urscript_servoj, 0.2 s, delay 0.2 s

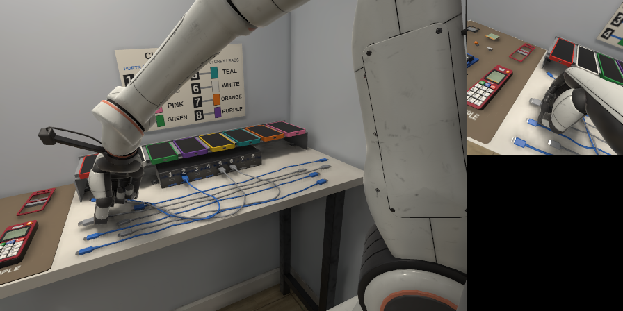R joints -37 7 115 -24 28 51, 527 374 10, -9 32 -94, 100 0 -10, 0, tips 25 57 155, 27 75 156, 9 62 100, -14 58 89, -30 57 81. Torso joints 310. Base. Camera -71 268 343, 87 -34 -36, -39 -92 -7
servoj([-0.6499, 0.1145, 2.0141, -0.4130, 0.4803, 0.8829])
rq_move(255)
set_thumb([0.025, 0.057, 0.155])
set_index([0.027, 0.075, 0.156])
set_middle([0.009, 0.062, 0.100])
set_ring([-0.014, 0.058, 0.089])
set_little([-0.030, 0.057, 0.081])
set_torso([0.310])
set_base([0.000, 0.000, 0.0000])

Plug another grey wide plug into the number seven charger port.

servoj([-0.6469, 0.1013, 1.9977, -0.3893, 0.5119, 0.8322])
set_thumb([0.026, 0.064, 0.152])
set_index([0.028, 0.069, 0.154])
set_middle([0.009, 0.063, 0.094])
set_ring([-0.014, 0.059, 0.084])
set_little([-0.030, 0.058, 0.076])
set_base([0.000, 0.000, 0.0001])
